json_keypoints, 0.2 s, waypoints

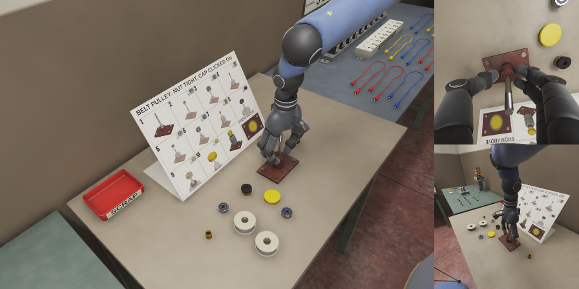R 590 -246 67, 1 0 -100, 35 94 0, 31, tips 0 -28 176, 15 26 178, -15 26 178. Base. Camera 276 385 743, 49 -55 -67, -78 -62 -7
{"arm": {"points": [588.9, -246.3, 186.5, 580.6, -270.1, 66.4, 598.8, -222.0, 66.6], "thumb": [0.0, -27.7, 176.2], "index": [15.2, 26.4, 177.7], "middle": [-15.2, 26.1, 178.0]}, "base": [0.0, 0.0, 0.000]}

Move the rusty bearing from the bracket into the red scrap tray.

{"arm": {"points": [589.2, -246.4, 186.5, 583.4, -265.2, 66.4, 597.4, -227.8, 66.6], "thumb": [0.0, -22.6, 176.2], "index": [15.2, 21.6, 177.7], "middle": [-15.2, 19.1, 177.9]}}
